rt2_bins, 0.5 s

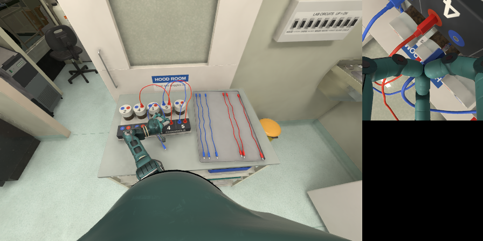R 615 19 968, 74 -53 -40, 40 84 -37, 4, tips 0 -9 138, 10 6 133, -8 5 138. Base. Head -8 54. Camera 102 -10 1650, 58 -8 -81, -14 -99 0

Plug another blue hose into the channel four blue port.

0 128 128 118 128 125 128 255 128 128 128 128 128 128 128 128 128 128 128 128 128 128
